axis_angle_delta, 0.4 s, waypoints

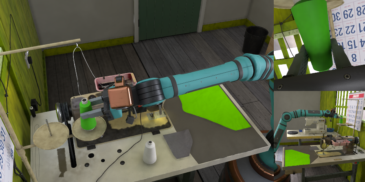R 649 804 413, 71 65 -26, -68 74 0, 42. Camera 111 1227 1077, 45 -60 -66, -80 -60 -1

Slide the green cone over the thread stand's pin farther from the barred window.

position: 0.0 0.0 -0.6; rotation: 0.84 -0.42 0.34 0.2; gripper: 3.5
